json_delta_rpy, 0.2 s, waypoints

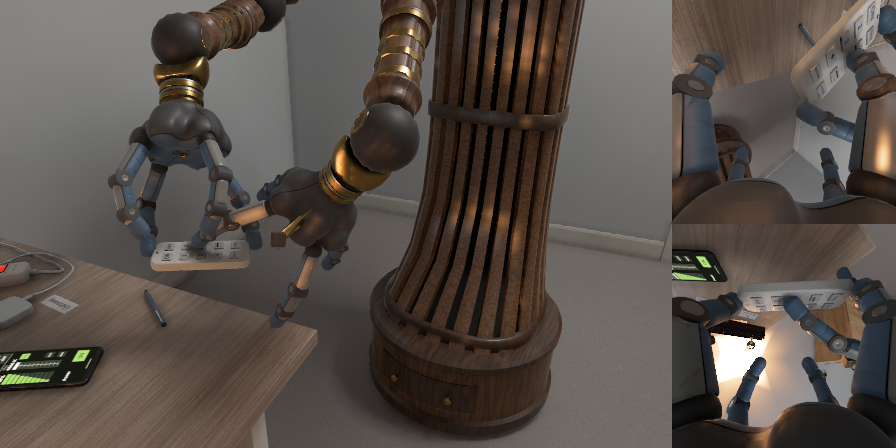R 959 -67 185, 50 41 -76, -5 89 45, 121, tips 0 -85 179, 115 8 176, 0 56 178, -56 0 178. L 827 -37 101, 3 -68 -74, 79 -43 43, 195, tips 0 113 177, 110 0 179, 0 -110 179, -110 0 179. Camera 1328 435 485, -74 -51 -44, -56 83 -2

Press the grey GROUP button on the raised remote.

{"right": {"position": {"x": -0.8, "y": 0.6, "z": 3.5}, "rotation": {"roll": -0.1, "pitch": 0.5, "yaw": -0.1}, "grip": 0.54, "thumb": {"thumb_x": 0.0, "thumb_y": 16.9, "thumb_z": 0.1}, "index": {"index_x": -28.3, "index_y": -12.9, "index_z": 8.1}, "middle": {"middle_x": 0.0, "middle_y": -0.2, "middle_z": -0.1}, "ring": {"ring_x": 0.2, "ring_y": 0.0, "ring_z": -0.1}}, "left": {"position": {"x": -1.2, "y": -0.1, "z": -3.3}, "rotation": {"roll": 0.7, "pitch": 1.0, "yaw": 0.1}, "grip": 0.97, "thumb": {"thumb_x": 0.0, "thumb_y": -5.4, "thumb_z": 2.0}}}
